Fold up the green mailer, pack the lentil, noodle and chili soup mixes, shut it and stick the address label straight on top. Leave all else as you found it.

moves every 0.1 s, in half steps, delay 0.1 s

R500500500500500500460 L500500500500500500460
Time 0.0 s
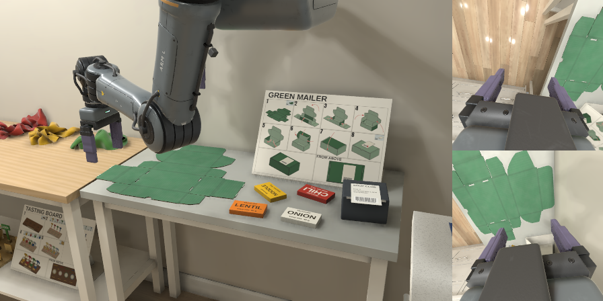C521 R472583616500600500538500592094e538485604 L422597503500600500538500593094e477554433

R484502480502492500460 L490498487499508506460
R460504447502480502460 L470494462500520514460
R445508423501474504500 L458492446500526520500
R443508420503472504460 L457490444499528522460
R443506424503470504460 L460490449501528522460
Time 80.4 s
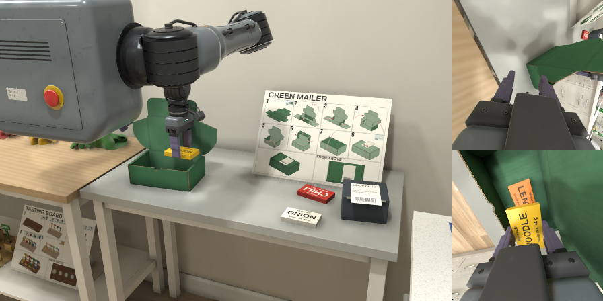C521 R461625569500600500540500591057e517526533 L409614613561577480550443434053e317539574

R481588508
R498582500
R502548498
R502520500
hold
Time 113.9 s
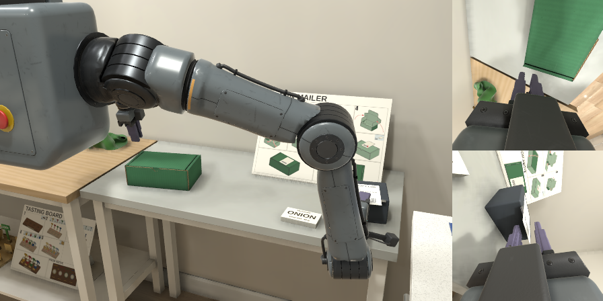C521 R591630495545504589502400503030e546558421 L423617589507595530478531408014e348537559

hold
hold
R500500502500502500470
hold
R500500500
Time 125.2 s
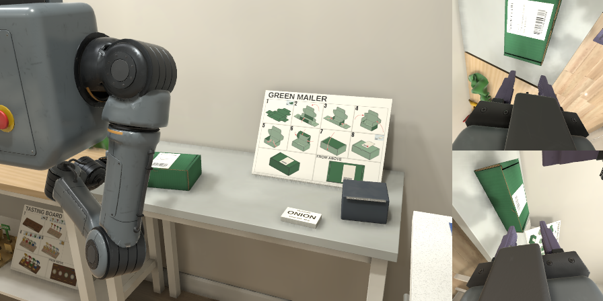C521 R437617538543524587506403524050e449612418 L417607568508595530477531408050e346512558

hold
hold
R498500500
hold
hold
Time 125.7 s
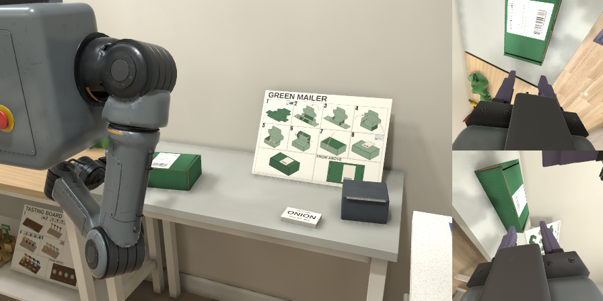C521 R437617538543524587506403524050e448612418 L417607568508595530477531408050e346512558

hold
hold
hold
hold
hold
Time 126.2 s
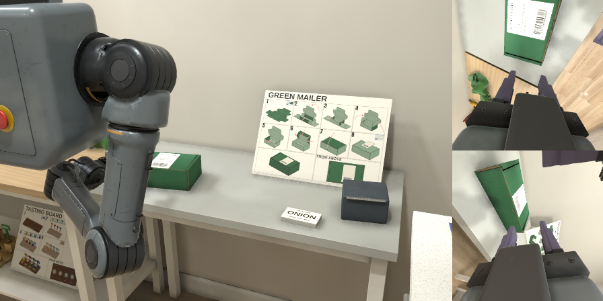C521 R437617538543524587506403524050e448612418 L417607568508595530477531408050e346512558

hold
hold
hold
hold
hold
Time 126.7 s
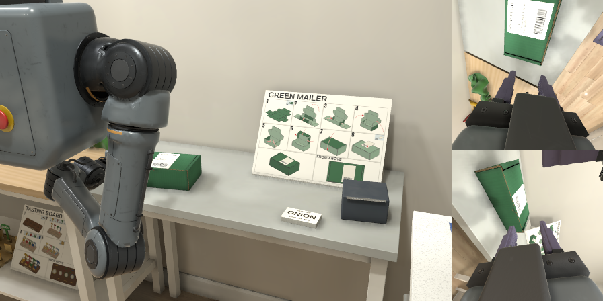C521 R437617538543524587506403524050e448612418 L417607568508595530477531408050e346512558

done
